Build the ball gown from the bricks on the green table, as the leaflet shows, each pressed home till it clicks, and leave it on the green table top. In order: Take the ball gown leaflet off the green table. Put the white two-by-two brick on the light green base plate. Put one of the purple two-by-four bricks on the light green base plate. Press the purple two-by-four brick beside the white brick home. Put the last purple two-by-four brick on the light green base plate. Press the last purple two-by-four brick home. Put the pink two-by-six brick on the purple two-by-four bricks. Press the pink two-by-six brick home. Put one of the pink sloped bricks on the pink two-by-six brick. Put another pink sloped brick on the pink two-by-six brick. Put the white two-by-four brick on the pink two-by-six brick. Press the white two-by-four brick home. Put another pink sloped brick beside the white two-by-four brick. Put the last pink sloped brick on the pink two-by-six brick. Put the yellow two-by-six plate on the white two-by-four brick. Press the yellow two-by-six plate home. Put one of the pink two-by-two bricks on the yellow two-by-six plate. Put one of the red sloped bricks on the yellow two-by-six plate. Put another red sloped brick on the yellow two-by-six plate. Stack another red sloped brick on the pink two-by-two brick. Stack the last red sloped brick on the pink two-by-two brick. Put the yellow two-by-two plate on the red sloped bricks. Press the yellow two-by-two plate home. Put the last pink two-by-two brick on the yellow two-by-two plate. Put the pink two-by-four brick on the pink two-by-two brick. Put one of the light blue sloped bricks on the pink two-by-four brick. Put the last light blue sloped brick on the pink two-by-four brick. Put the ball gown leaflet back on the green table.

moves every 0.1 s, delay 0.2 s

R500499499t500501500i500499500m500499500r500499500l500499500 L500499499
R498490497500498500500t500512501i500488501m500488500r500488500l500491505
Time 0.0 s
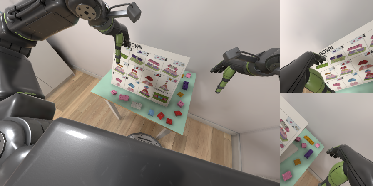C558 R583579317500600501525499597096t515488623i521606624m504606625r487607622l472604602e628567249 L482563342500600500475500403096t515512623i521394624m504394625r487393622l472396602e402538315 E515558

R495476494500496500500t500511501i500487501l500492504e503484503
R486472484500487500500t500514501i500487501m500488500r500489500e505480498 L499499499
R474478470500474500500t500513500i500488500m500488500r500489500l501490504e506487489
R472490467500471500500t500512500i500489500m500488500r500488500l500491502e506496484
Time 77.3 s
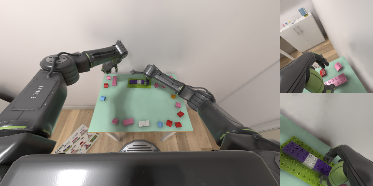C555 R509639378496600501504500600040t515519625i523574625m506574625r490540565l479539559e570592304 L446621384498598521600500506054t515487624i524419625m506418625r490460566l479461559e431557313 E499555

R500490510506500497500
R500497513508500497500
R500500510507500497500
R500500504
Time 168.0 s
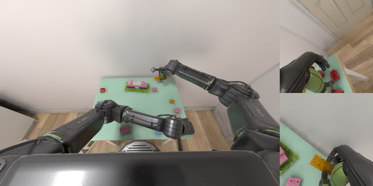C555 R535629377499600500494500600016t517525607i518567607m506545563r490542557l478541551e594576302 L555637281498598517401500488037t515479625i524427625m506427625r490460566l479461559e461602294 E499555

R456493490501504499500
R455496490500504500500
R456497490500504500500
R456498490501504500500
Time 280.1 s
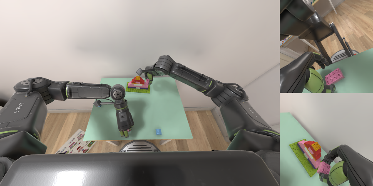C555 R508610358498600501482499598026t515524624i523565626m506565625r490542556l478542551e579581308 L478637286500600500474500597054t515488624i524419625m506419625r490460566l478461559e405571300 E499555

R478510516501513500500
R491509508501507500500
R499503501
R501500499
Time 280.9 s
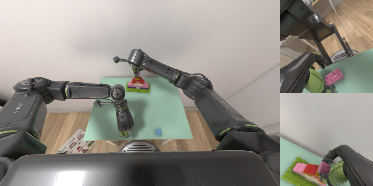C555 R494612368498600502511498599026t515524624i523565626m506565625r490542556l478542551e562579312 L478636286500600500474500597054t515488624i524419625m506419625r490460566l478461559e405571300 E499555

R503504497499501503500
R503503497499500502500
R503503499499500501500
R503502500
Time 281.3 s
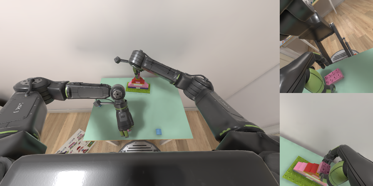C555 R495614367495600500512500599026t515524624i523565626m506565625r490542556l478542551e563581311 L478636286500600500474500597054t515488624i524419625m506419625r490460566l478461559e405571300 E499555

R503503501
R504504501
R504505501
R503506501
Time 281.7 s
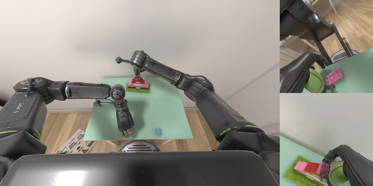C555 R495614368494600500511501599026t515524624i523564626m506565625r490542556l478542551e564581311 L478636286500600500474500597054t515488624i524419625m506419625r490460566l478461559e405571300 E499555

R503508500
R502509500m499490496r500501500
R502509500
R503510499
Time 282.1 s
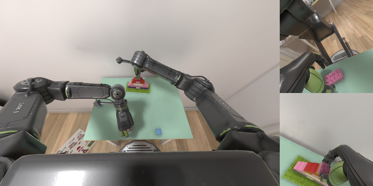C555 R495615369494600500511500599026t515523624i523564626m506565624r490542556l478542551e564582311 L478636286500600500474500597054t515488624i524419625m506419625r490460566l478461559e405571300 E499555

R503512499
R503514499
R501499500500500500500
R502498499499500499500
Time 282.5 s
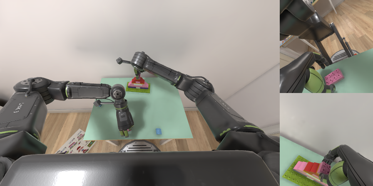C555 R495616369494600501511500599026t515523624i523563626m506564624r490543556l478542551e564582311 L478636286500600500474500597054t515488624i524419625m506419625r490460566l478461559e405571301 E499555

R501500500i499486495m500489496
R501500498500500500500
hold
hold
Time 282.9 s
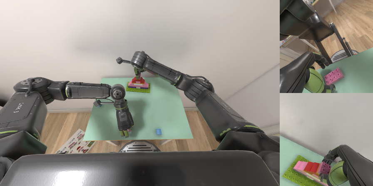C555 R496615368494600500511501599026t515523624i524564626m506564624r490543556l478542551e564582311 L478636286500600500474500597054t515488624i524419625m506419625r490460566l478461559e405571300 E499555

R501499498
hold
hold
hold
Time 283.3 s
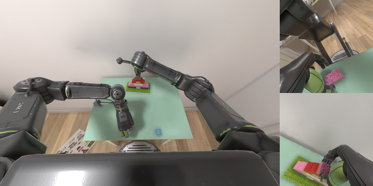C555 R496615368494600500512501599026t515523624i524564626m506564624r490543556l478542551e564582311 L478636286500600500474500597054t515488624i524419625m506419625r490460566l478461559e405571300 E499555

Rt501514497i499493498m500494498 L502509499t500495500i500505500m500505500
Rt501500500i500499500m500499500 L502518498
Rt500498500i500502500m500502500 L502520498t500495500i500505500m500505500
Rt500496500i500504500m500504500 L501517499t500496500i500504500m500505500
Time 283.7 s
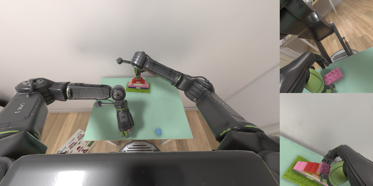C555 R496615368494600500511501599027t515522625i524564626m506565624r490543556l478542551e564582311 L479640286500600500474500597047t515484624i524423625m506423625r490460566l478461559e405574300 E499555

Rt500491499i500512499m500511500r500499502l500499501 L500510499t500496500i500504500m500505500
R500496499t500487499i500518499m500515500r500498504l500498504 Lt500496500i500504500m500505500
R501484496500497500500t500493500i499513500m500512501r500499503l500499503 Lt500496500i500504500m500505500
R503473491500491500500t500498500r500499506l501499505 Lt500495500i500504500m500504500
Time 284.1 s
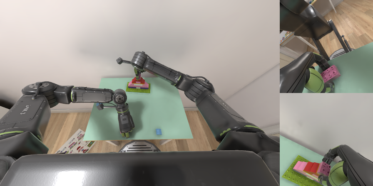C555 R496615368494600500511501599047t515513624i524575625m506575625r490542558l478541553e564582311 L479645286500600500474500597037t515480625i524428625m506428625r490460566l478461559e406576299 E499555

R508477481499479499500t500502500l501499504 Lt500495500i500504500m500505500
R511488471499468499500r500499505l501499504 Lt500495500i500504500m500505500
R513498466499463500500r500500502e543500488 Lt500500499i500504500m501500500
R513504465499461501500r500500502 Lt500495499i500501500m500502499
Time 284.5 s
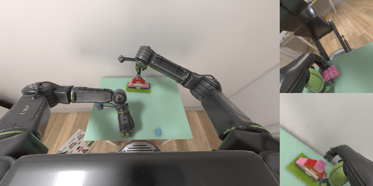C555 R499607360496600498482501598055t515512624i523582626m506581625r490541564l479539558e574580310 L479645285500600500474500597029t515476625i524432625m506433626r490460566l478461559e406576299 E499555

R512507465499461501500r500500501l500500501 Lt501484496i499505498m500506497r500500498l501500498
R511508464500461500500 Lt502475493i499509497m499511496r500500497
R511508465500462500500 Lt503473492i498512497m499512496l501499497
R512508465499462500500 Lt502475492m499513495r500500497
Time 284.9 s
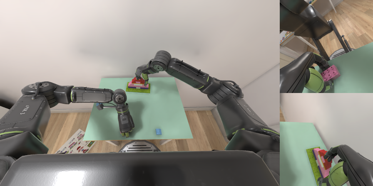C555 R504609345498600497430501572054t515512624i523582626m506581625r490540566l479539559e591581303 L478645286500600500474500597027t515474624i524433625m506433625r490460564l479461558e406576299 E499555

R512507465499461501500 Lm500513495r500500497l501500498
R511507464500461501500 Li499512496l500500498
R511507464500461501500 Lr500500497l500500498
R511507465499462500500
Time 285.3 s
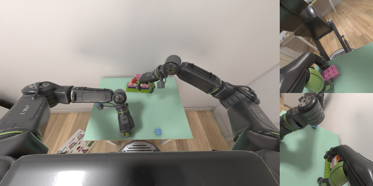C555 R510613328500600498401500515054t515512624i523582626m506581625r490540566l479539560e599581297 L478645286500600500474500597026t515474624i523433625m506433625r490460561l479460555e406576299 E499555

R512508464499461500500 Lr500499497l500499498
R511508464499462500500
R511508464499462500500
R511507464500461501500 Lr500499498l500499498
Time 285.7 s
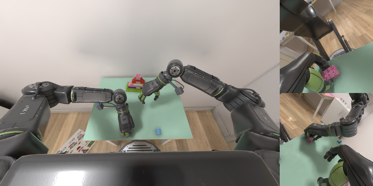C555 R515616315501600498406501465054t515512624i523582626m506581625r490540566l479539560e601582295 L478645286500600500474500597026t515474624i524433625m507433625r490459558l479459553e406576299 E499555

R511507464500461501500
R512508464499462500500e492502505
R512508464499462500500e491501506 Lr499499499
R511509464499461500500
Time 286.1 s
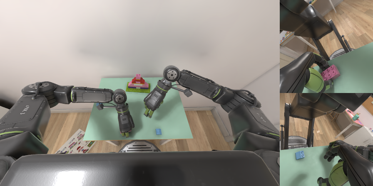C555 R521620297501600499448500415054t515512624i523582626m506581625r490540566l479539560e599583296 L478645286500600500474500597026t515474624i524433625m507433625r490458556l478458551e406576299 E499555

R511515465500462500500
R511523468500465500500
R508528477499476500500
R504527489499489500500
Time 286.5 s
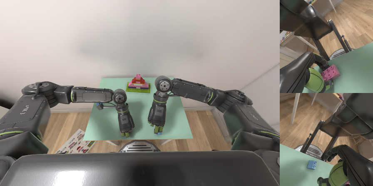C555 R526627285500600500495500400054t515512624i523582626m506581625r490540566l479539560e594587297 L478645286500600500474500597026t515474624i524433625m507433625r490458556l478458551e406576299 E499555

R502518496500496500500
hold
hold
hold
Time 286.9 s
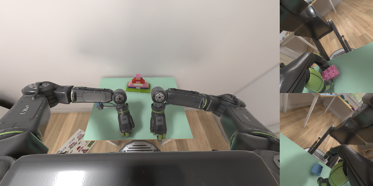C555 R526635282500600500506500400054t515512624i523582626m506581625r490540566l479539560e593591296 L478645286500600500474500597026t515474624i524433625m507433625r490458556l478458551e406576299 E499555

L501484502500497500500
R500499499 L502469507500492500500
L504461520500480500500e487478499
L506461531499469500500
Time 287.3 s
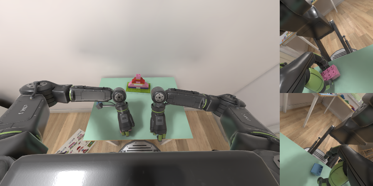C555 R526635282500600500505500400054t515512624i523582626m506581625r490540566l479539560e593591296 L479636288500600500465500594026t515474624i524433625m507433625r490458556l478458551e404573299 E499555

L508468537499464500500
L508476538500462500500
L508481538500462500500
L508483538500462500500e491489495
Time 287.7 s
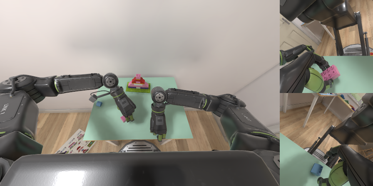C555 R526635282500600500505500400054t515512624i523582626m506581625r490540566l479539560e593590296 L482625303500600499425501567026t515474624i524433625m507433625r490458556l478458551e398566297 E499555

L508485538500462500500e494485498
L508486538500462500500
L508486538500462500500
L509485538501462500500
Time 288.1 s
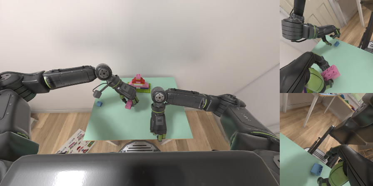C555 R526635282500600500505500400054t515512624i523582626m506581625r490540566l479539560e593591295 L485618320501600499401501515026t515474624i524433625m507433625r490458556l478458551e395560296 E499555

L509486537501462500500
L509486537500462500500
L509486537500462500500
L509486538501461500500
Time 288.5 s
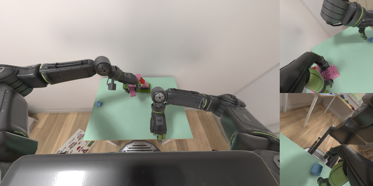C555 R526635282500600500505500400054t515512624i523582626m506581625r490540566l479539560e593591296 L489612338501600500409501458026t515474624i524433625m507433625r490458556l478458551e398555298 E499555

L509487537501461500500
L509488538501462500500
L509491538501462501500
L508495536501463501500e539497518
